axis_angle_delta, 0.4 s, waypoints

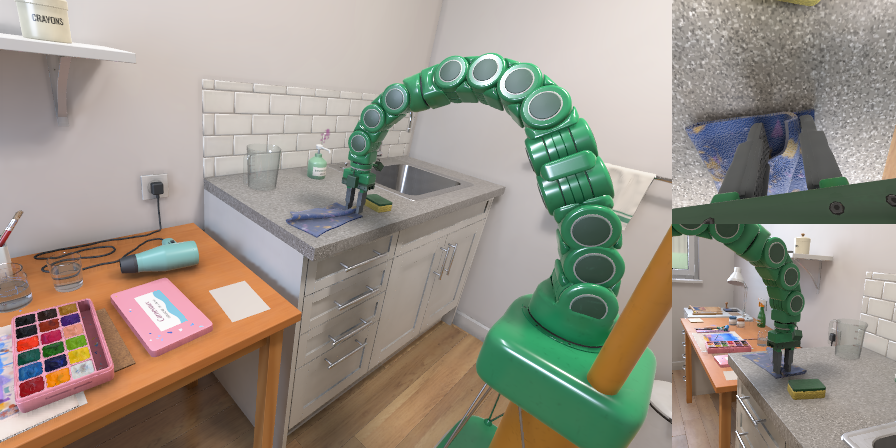R 687 67 938, 0 -1 -100, -99 -16 0, 30. Camera 0 903 1340, 62 -68 -40, -69 -71 13

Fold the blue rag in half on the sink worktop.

position: 0.0 0.1 1.4; rotation: -0.07 0.23 -0.97 0.3
